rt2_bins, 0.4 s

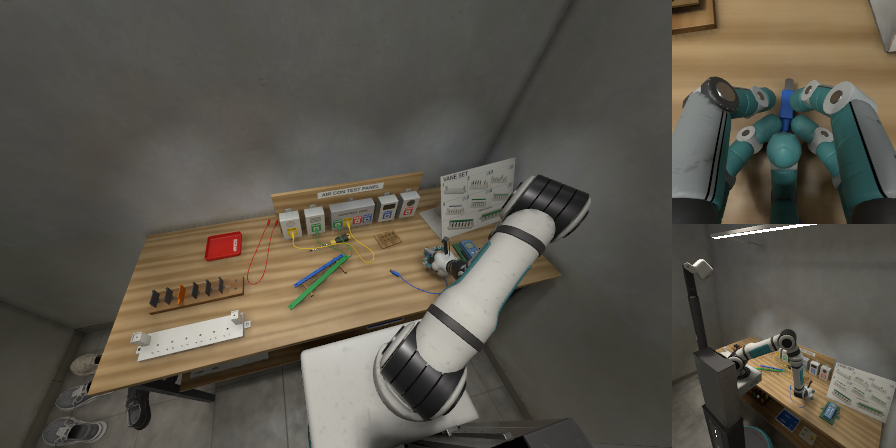R 462 -365 24, 75 -1 -66, -54 -58 -61, 24, tips 0 -25 147, 21 -7 147, 9 12 146, 12 -17 94, -8 -5 142. Base. Head -14 49. Camera 17 165 878, 64 -16 -75, -24 -97 0

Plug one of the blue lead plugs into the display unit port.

0 128 129 123 128 128 128 217 128 128 128 128 128 128 128 128 128 128 128 128 128 128 128 128 128 128 128 128
